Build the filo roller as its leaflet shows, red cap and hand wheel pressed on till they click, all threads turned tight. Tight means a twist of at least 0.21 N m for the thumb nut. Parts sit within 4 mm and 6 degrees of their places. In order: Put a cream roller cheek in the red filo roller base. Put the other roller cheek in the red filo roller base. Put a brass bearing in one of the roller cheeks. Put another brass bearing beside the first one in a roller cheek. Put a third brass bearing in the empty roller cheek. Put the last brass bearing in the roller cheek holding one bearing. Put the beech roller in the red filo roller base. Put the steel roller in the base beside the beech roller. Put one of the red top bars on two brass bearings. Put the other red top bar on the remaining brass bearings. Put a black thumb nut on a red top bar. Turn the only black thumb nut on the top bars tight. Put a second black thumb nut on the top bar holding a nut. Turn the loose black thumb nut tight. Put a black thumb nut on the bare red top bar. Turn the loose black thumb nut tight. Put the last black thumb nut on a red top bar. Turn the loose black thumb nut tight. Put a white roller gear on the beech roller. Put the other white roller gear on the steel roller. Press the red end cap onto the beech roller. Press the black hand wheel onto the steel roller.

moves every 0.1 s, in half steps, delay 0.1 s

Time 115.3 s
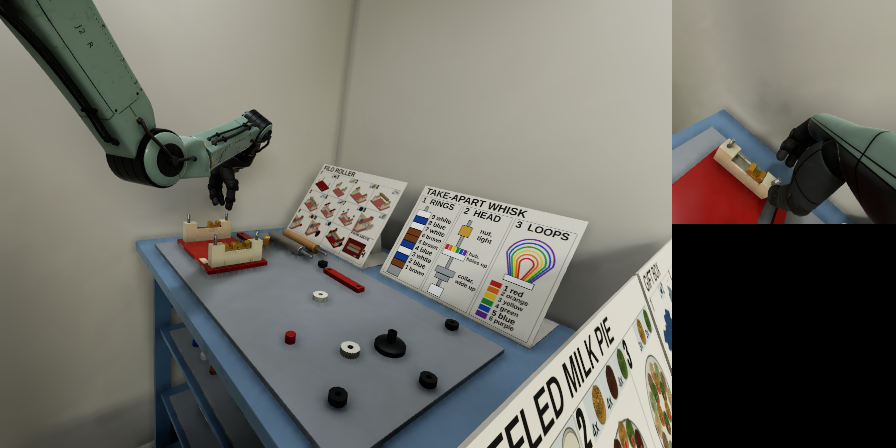C514 R425550496501600502427499568042t519526649i530587650m509587650r487548580e423512398

R569414521498476500500
R569414521498476500500
R569414521498478500500
R567416521498478500500
R562422518500480500500
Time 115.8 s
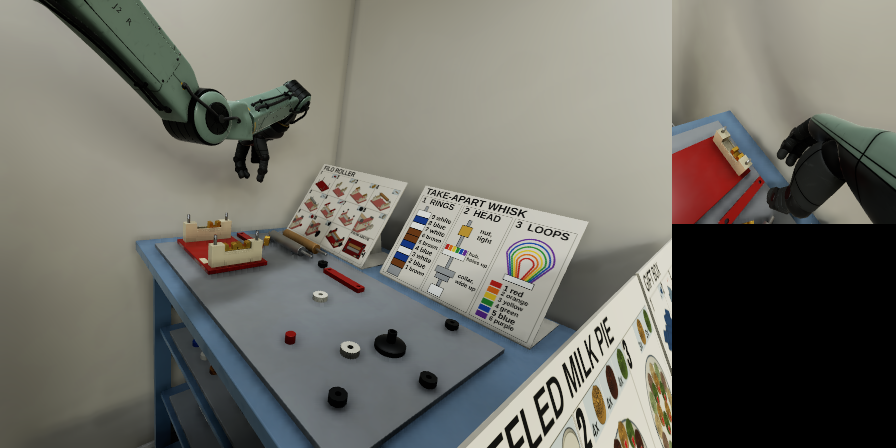C514 R443527501500600501414500550045t519524649i530588650m509588650r487548580e438491414

R554432516500482500500
R540450513498488500500
R525466508498492498500
R512484503500496498500
hold
